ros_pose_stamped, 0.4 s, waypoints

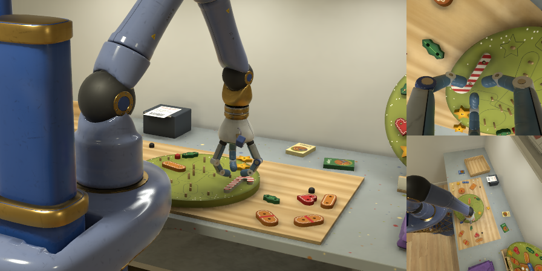R 431 -124 58, 0 0 -100, 1 100 0, 30, tips 0 -23 133, 20 11 133, -19 11 133. Base. Camera -1008 -715 650, 86 41 -30, 43 -90 2
pose: {position: {x: 0.4315, y: -0.1237, z: 0.0577}, orientation: {x: -0.004, y: -1.000, z: 0.001, w: 0.000}}
gripper: {position: 0.0296}
thumb: {thumb_x: 0.0000, thumb_y: -0.0232, thumb_z: 0.1328}
index: {index_x: 0.0195, index_y: 0.0113, index_z: 0.1327}
middle: {middle_x: -0.0195, middle_y: 0.0114, middle_z: 0.1327}
base: {forward: 0.0000, left: 0.0000, turn_left: 0.000}

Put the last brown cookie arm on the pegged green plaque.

pose: {position: {x: 0.4406, y: -0.1713, z: 0.0632}, orientation: {x: 0.008, y: -1.000, z: 0.001, w: 0.001}}
gripper: {position: 0.0481}
thumb: {thumb_x: 0.0000, thumb_y: -0.0323, thumb_z: 0.1329}
index: {index_x: 0.0277, index_y: 0.0163, index_z: 0.1329}
middle: {middle_x: -0.0274, middle_y: 0.0164, middle_z: 0.1327}
base: {forward: 0.0001, left: 0.0000, turn_left: 0.000}
